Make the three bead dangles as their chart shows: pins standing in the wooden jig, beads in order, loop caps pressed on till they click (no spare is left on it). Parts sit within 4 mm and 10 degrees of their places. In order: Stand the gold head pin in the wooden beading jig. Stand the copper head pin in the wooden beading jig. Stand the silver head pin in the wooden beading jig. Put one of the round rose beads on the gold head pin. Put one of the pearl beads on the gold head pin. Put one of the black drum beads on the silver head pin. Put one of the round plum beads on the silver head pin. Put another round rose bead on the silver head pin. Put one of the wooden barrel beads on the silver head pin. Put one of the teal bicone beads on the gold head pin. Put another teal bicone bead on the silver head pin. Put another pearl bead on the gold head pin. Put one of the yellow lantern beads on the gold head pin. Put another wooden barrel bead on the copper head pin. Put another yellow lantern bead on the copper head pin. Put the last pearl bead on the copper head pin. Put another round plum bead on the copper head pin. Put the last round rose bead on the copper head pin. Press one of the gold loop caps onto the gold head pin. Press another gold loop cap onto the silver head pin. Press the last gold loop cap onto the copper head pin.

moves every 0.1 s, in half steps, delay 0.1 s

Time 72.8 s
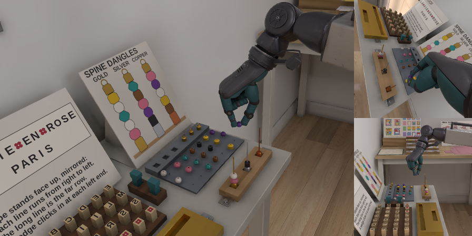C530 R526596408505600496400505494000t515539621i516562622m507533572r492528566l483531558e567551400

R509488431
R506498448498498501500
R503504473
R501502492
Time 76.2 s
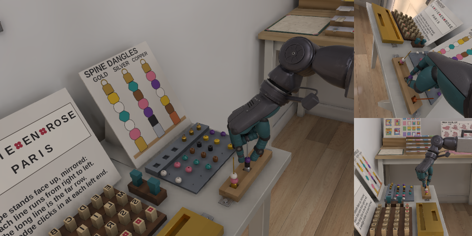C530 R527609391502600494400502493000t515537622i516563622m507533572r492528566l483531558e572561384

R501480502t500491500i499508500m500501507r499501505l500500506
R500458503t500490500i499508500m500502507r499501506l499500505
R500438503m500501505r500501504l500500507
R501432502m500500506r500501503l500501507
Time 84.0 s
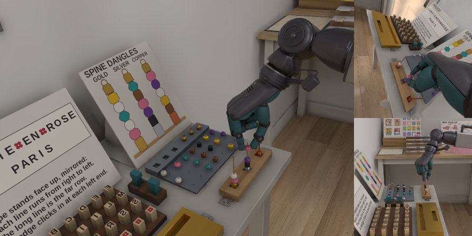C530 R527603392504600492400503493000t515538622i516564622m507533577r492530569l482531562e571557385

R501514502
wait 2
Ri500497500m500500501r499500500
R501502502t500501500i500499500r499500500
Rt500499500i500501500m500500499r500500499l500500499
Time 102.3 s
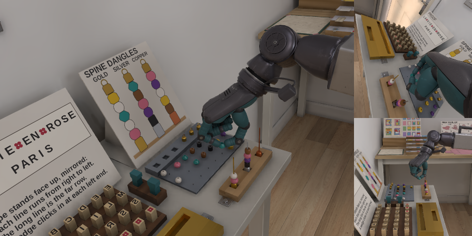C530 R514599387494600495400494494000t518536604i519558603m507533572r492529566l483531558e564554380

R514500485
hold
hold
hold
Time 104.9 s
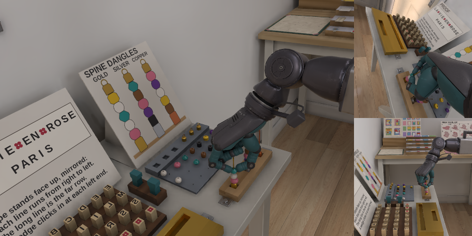C530 R518610380503600495400502494000t518537604i519558604m507533571r493529565l483531558e564561373

Rr499500500l500500501
Rt500499500i500501500r500500499
R500496503t500498500i500501500r500500499
R500492503t500496501i499503501
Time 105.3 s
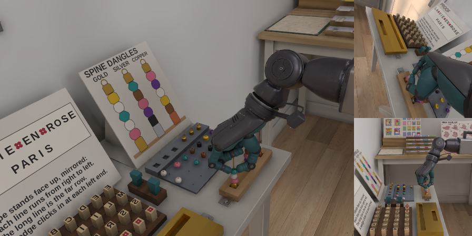C530 R518610380503600495400502494000t518536604i519560604m507533571r492529566l483531558e564561373

R501488502t500494500i499506501m500500505r500500503l500500503
R501478502t499492501i498509501m500502510l500500504
R502464503t499493499i499508500m500500508r499502509l500501509
R502448503m500500507l500500505
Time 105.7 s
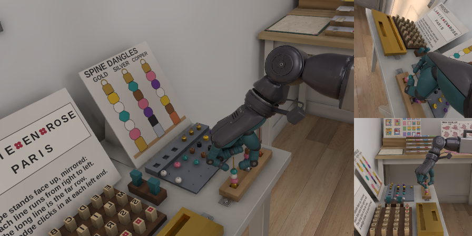C530 R518606380503600495400502494008t518528605i518567605m507534578r492529569l483531561e564557373

R501436502m500501505r499502506
R500444503m500503506r500501503l500500504
R500458503r500501503l500501505
R500478503
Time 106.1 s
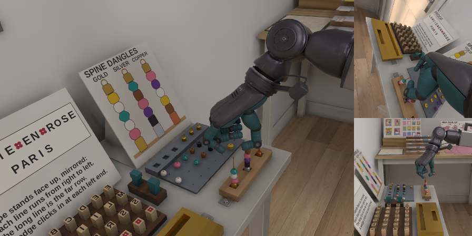C530 R518596380503600496400502494013t518525603i518571605m507534584r491531576l482531566e564550373

hold
R501500502l500501502
hold
R499500506t500501500i500498500
R486504521500502500500t500503501
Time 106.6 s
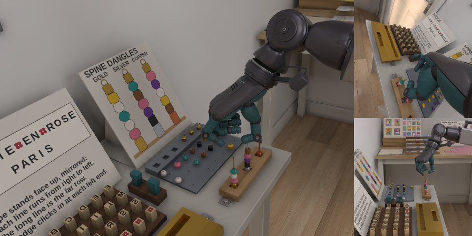C530 R518593380503600495400502494013t518525603i518571605m507536586r491532578l482532570e564547373

R471512539500506503500t500504499i500495498m500500499r500499498l500500499
R459528555499510506500t500501500i500499500m500500501r500500499l500500501
R454542562500512507500t500501500l500500501
R454554562500514507500t500505499i501494499m500499499r500499498l501500499
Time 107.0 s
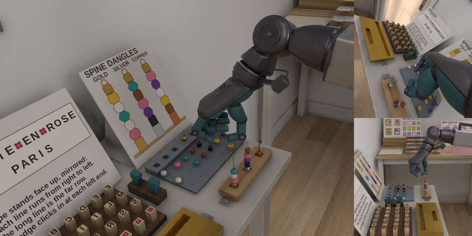C530 R511597388500600495400500499009t518528603i518567604m507536586r491532578l482532570e559550379

R459560558500514507500t500500501i500499500m499500500r500499500l501500500
R461562554500514507500t500501500i500498500
R466560548502512506500t500499501i500502501m500501501
R477552532502508506500
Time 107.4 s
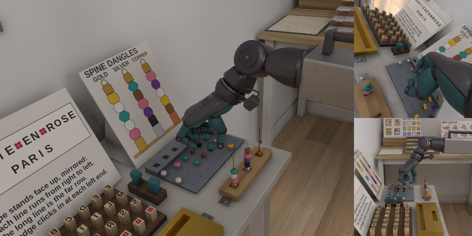C530 R501611400495600495401496509006t518530604i518565605m506536587r492531578l482532570e551564389

R489540518i500501500
R498522507r500500499
hold
R501500502
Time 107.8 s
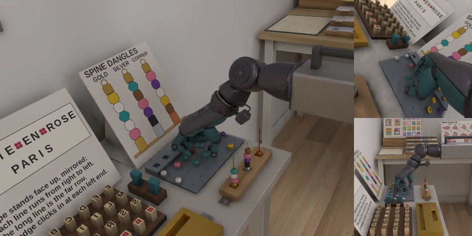C530 R499616403493600495401494511007t518529604i518566605m506536587r492531578l482532570e550569391

hold
R501502502
R501514502
R501524502
R501524502
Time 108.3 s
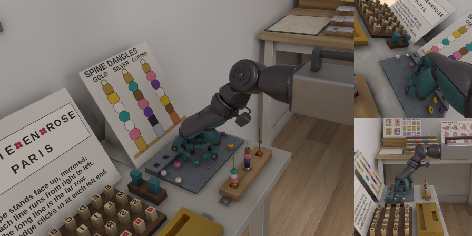C530 R499618403493600496401494511007t518529604i518566605m506536587r492531578l482532570e550570390

R501518502
R500508503
hold
hold
R501502502t500499500
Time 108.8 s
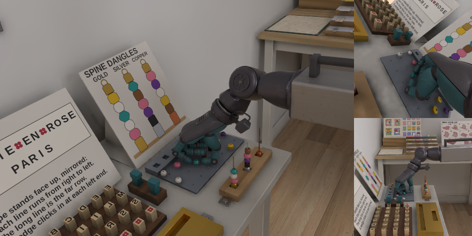C530 R499621403493600496401494511007t518530603i518566605m506536587r492531578l482532570e550573391

Rt500501500i500499500
Rt500505501i500496500
Rt500504501
Rt500504500i501495499
Rt500502500i501495499
Ri501495499
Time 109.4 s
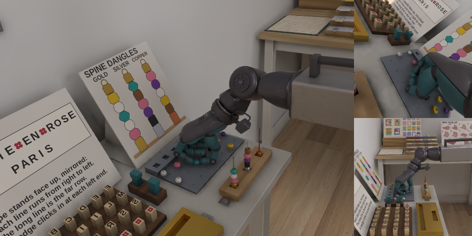C530 R499621403493600496401494511000t518534604i519562604m507536587r492531578l482532570e550573390

Rt500502500i499500500
Rt500499500i500498499m500500499
Rt501502498i501496497m500498496r500499496l501500497
Rt500501499l501499496
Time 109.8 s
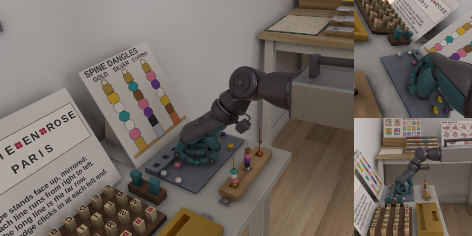C530 R499621403493600496401494511000t518534603i519560604m507536586r492531578l482532569e550573390

Rt500503499i501495498m500498496r500499496l502499496
Rm500498496r500499496l501499496
Rt500503499m500498496r500499496l501499496
Rm500499496r500499496l501499496
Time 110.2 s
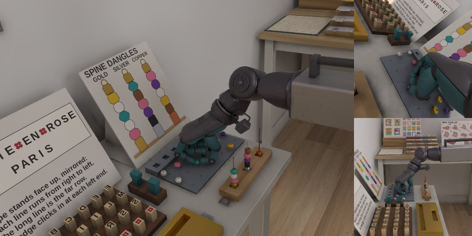C530 R499621403493600496401494511000t518536603i519559604m507533581r492529573l483531564e550573390

Rm500499496r500499496l501500497
Rm500499496r500499496l501500497
R501496502m500499496r500499496
R501488502
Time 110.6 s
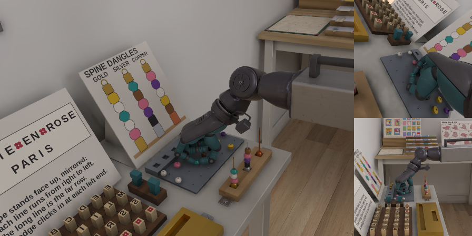C530 R499621403493600496401494511000t518536603i519559604m507532576r492528569l484530560e550573390

R503472500t500501499m500500497r500500497l500501499
R507458500t500503498i501495497
R528450494
R549444489i501495498m500500498r500501498
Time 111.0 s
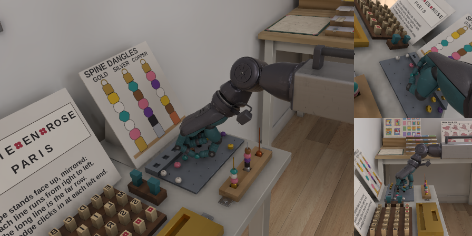C530 R500615402493600496401494511000t518536604i519558603m507532573r492528567l483531558e550569390

R566436481
R572434479
R576442478i500496498r499500497
R579454479
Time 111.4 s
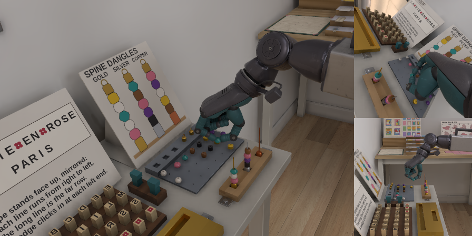C530 R514602398493600496401493511000t518536604i520558604m507532571r492529566l483531558e562558386

R570476483
R555494487
R531500495
R510500500499500498500
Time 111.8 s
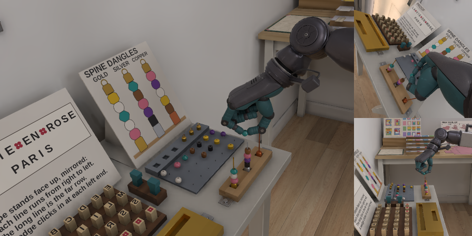C530 R527598394493600496401493511000t518536604i519558603m507532571r492529565l483531557e575554381

hold
hold
R502502496500500493500
R503502490499500488500
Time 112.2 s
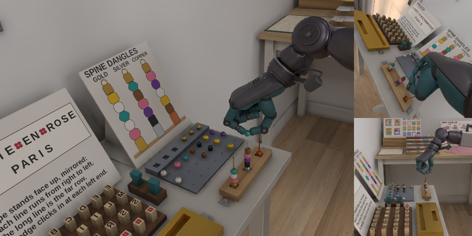C530 R527598394495600496401496511000t518536604i519558603m507532571r492529565l483531557e576553380

R500502487500500487500
R502504489500500487500
R498506494t500504497i501497499
R497508502499500496500
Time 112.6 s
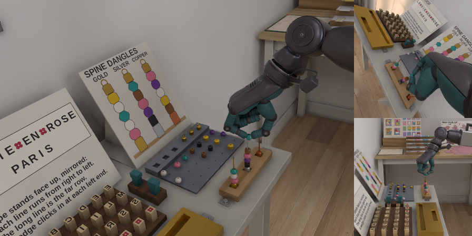C530 R527599391503600496401504511000t518536604i519558604m507532571r492529565l483531557e572552378

R496508505
R496508505
R500510503
R502512503
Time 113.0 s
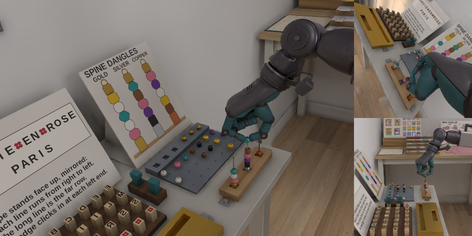C530 R526600392504600496401505511000t518536604i520558604m507532571r492529565l483531557e571553379

R504516502
R501518502
R501512502
hold
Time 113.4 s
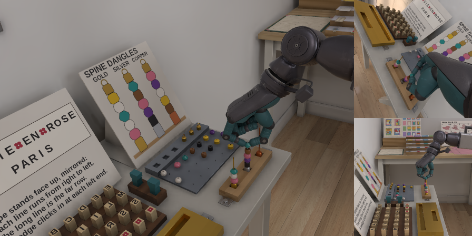C530 R527604392504600496401504511000t518536604i520558604m507532571r492529565l483531557e571555379

hold
R501500502t500503498i500498499r500500499
R501502502t500501499i500499500l500500501
Rt500499500i500501500r500500499l500500499
Rr499500500l501500500
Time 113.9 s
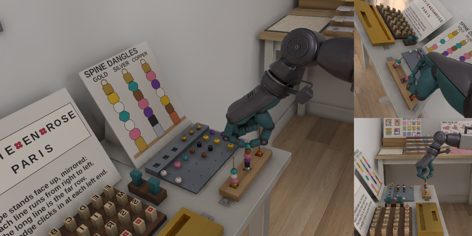C530 R527604392504600496401504511000t518536604i519559605m507532571r492529565l483531558e572556379

Rt500499500i500501500r499500500l501500500
R501498502t500498500i500501500r500501500l500500501
R501494502t500496500i500503500r500500499
R500486503t500494500i499506501m500501505r500500503l500500504
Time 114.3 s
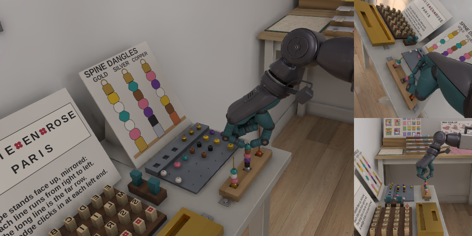C530 R527604392504600496401504511000t518534604i519560604m507532571r492529566l483531557e572556379

R500472503t500492501i499509501m500502509r500500505l500500505
R501458502t499493500i498508501m500502509r500500506l500501508
R501454502m500503509r500500505l500500504
R501460502i499502500m499502507r500501503l500500505
